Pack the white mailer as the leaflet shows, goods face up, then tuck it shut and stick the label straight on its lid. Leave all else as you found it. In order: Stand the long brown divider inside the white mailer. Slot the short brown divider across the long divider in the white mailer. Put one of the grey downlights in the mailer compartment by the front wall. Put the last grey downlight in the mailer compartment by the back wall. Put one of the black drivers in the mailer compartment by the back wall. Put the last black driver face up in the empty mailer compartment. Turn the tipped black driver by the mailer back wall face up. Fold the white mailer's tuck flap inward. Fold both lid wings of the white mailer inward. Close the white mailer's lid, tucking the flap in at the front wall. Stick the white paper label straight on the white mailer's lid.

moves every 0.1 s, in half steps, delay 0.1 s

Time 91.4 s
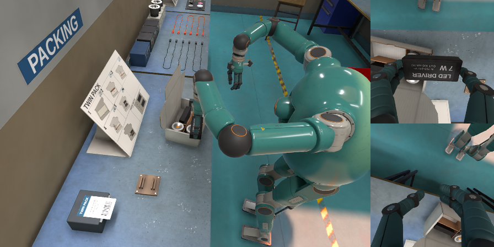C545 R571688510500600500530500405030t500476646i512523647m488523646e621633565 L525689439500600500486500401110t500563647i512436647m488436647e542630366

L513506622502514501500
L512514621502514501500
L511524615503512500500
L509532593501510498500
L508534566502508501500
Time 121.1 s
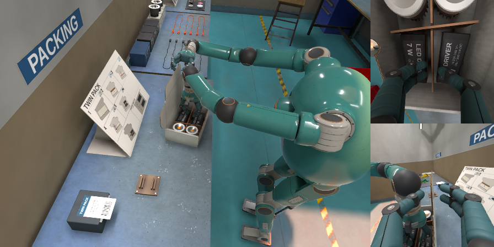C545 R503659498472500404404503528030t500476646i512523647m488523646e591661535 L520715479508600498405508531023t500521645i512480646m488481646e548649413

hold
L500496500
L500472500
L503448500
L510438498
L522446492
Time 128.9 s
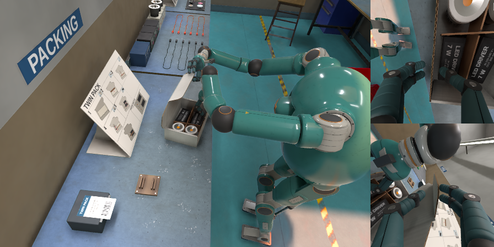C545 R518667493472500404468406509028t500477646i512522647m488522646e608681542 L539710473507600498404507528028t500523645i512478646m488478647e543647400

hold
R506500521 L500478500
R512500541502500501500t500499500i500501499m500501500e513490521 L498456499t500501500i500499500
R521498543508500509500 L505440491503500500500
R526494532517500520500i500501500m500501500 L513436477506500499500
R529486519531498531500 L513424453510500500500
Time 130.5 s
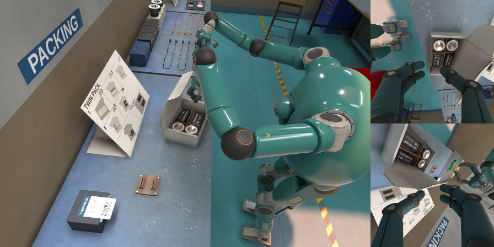C545 R521654512473557422552441439030t500476646i512523647m488523647e602653551 L521658434508596528404499529029t500524645i512477646m488478647e546628353

R470516517544466534500 L394498456517500501500
R474526512546464533500 L391524475517500501500
R480534509545462530500 L397544490514500501500
R484540507545458527500 L416552501512500502500
R489542504543458523500 L440548507509500502500m500499500
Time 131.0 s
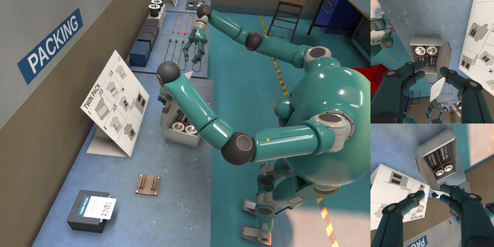C545 R515659517477577440581481445030t500476646i512523647m488523647e597646547 L496661426508591541405495529029t500524645i512477646m488478647e544632356

R494534501536462519500 L468530507506500502500
R497528497528470513500
R498516499516482508500
hold
hold
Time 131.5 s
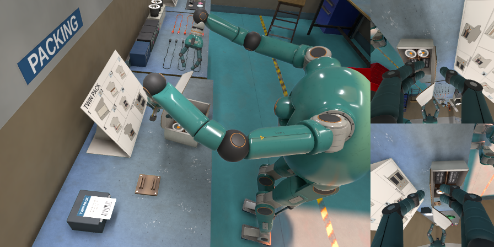C545 R513668518481589458595507471030t500476646i512523647m488523647e594644544 L488668427507589545405493529030t500524645i512477646m488477647e543635360

hold
R492516494498500496500 L492516509498500496500
R486532489496500492500 L486532520498500493500
R483540486498500493500 L487540525498500493500
R487538487501500496500 L492538522498500496500
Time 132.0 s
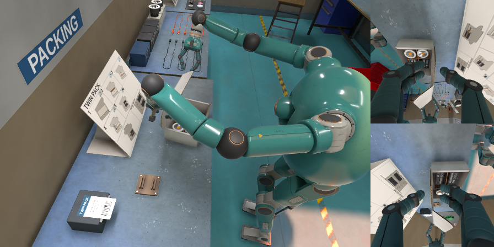C545 R512671517483589457596504471030t500476646i512523647m488523647e592645542 L487671429509589545404495529030t500524645i512477646m488477647e542636364

R493536484500500497500 L499538520
R496532483t500505500i500495500m500496500 L504534517t500496500i500503500m500505499
R495520491m500495500 L502520510t500495500i500504500m500506499
Rt500505500i500494500m500495500 Lt500495500i500504500m500506500
R500500500t500505500i500494500m500495500 L500502500t500495500i500504500m500505500
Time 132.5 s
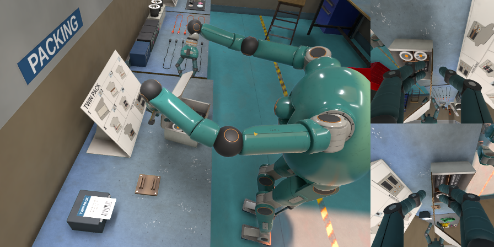C545 R510680513485589457596502471022t500480646i512519647m488519647e590648538 L486680434511589544404497529022t500520645i512480646m488481646e541640368

Rt500505500i500494500m500495500 Lt500495500i500504500m500504500
Rt500505500i500494500m500495500 Lt500495500i500504500m500505500
Rt500505500i500494500m500495500 Lt500495500i500504500m500505500
Rt500505500i500494500m500495500 Lt500495500i500504500m500505500
Rt500505500i500494500m500495500 Lt500495500i500504500m500505500
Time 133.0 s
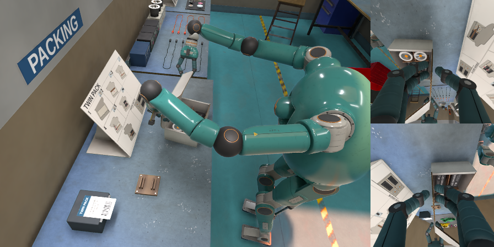C545 R510680513485589457596502471009t500487646i512512647m488513647e590649539 L486680434511589544404497529010t500514645i512485646m488487647e541640368

Rt500505500i500494500m500495500 Lt500495500i500504500m500505500
Rt500503500i500498499m500495500 Lt500495500i500504500m500505500
Rt500504498i500496498m500498499 Lt500500499i500504500m500501500
Rt500511494i500490495m500493496 Lt500501499i500504500
Rt500517491i500485493m500488494 Li500505500m500500499
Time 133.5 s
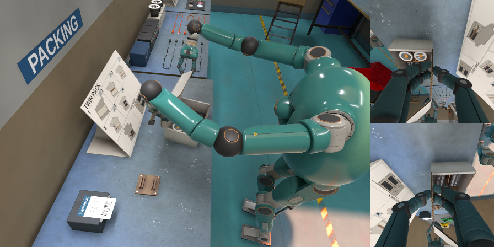C545 R510680513485589457596502471000t500491646i512508647m488508647e590649539 L486680434511589544404497529001t500509646i512491647m488492647e541640368

Rt500519489i500484492m500487493 Lt500499500i500500499m500502499
Rt500518490m500487494 Lt500491497i500504498m500507498
Lt500484493i500509496m500512495
Lt500481490i500513494m500515493
hold
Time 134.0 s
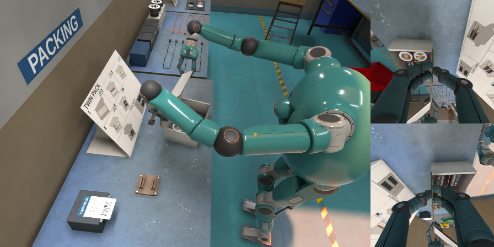C545 R510680513485589457596502471000t500492645i512507647m488507646e590649539 L486680434511589544404497529000t500508645i512493646m488493646e541640368

Li500513494m500516493
R503500500500502500500 L502500501500498500500
R507500498500510500500e517504520 L507500498500490500500
R514498496499520502500e526514532 L514500496501478498500
R519500492497530500500 L518500497501470498500
R522500492497534497500 L521500497503466497500
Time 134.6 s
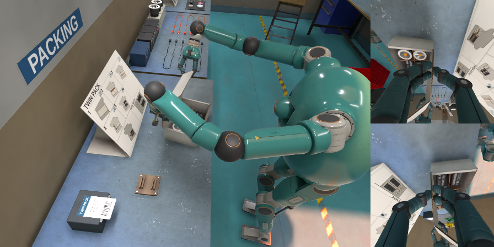C545 R512680513480589458592502461000t500492645i512506647m488507646e593650542 L488680434507589545402498519000t500508645i512493646m488493647e542641364

R522502489494538495500 L524502496505462494500
R521502487491542495500 L525502498505458491500
R522504482489544494500 L527504502506456489500
R522502479487546494500 L527502504509454489500
R519502477485548496500 L529504506512452489500
